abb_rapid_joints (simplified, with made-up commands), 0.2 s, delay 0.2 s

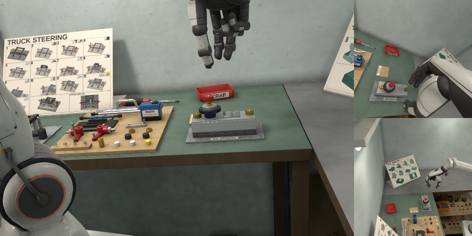R joints 38 -18 111 2 61 -47, 473 -223 228, 3 -1 -100, 97 -24 3, 50, tips 21 31 176, 34 102 178, 9 103 178, -14 57 93, -31 56 83. Torso joints 409. Base. Camera -377 -433 400, 88 33 -34, 31 -94 -11
MoveAbsJ [37.6,-17.6,110.8,2.3,60.5,-46.8], v10, fine, tool0;
g_MoveTo 50.1;
Set_thumb [21.1,30.8,176.3];
Set_index [33.6,101.9,177.8];
Set_middle [9.4,102.5,178.1];
Set_ring [-13.9,56.8,93.3];
Set_little [-30.8,56.5,83.1];
Set_torso [408.9];
Set_base [0.0,0.0,0.0];

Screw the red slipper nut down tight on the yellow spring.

MoveAbsJ [37.9,-17.5,110.2,1.5,61.7,-47.2], v20, fine, tool0;
Set_thumb [21.3,30.9,176.3];
Set_index [33.4,102.0,177.7];
Set_middle [9.3,102.6,177.3];
Set_ring [-14.0,56.7,92.8];
Set_little [-30.6,55.5,84.5];
Set_base [0.1,0.1,0.0];
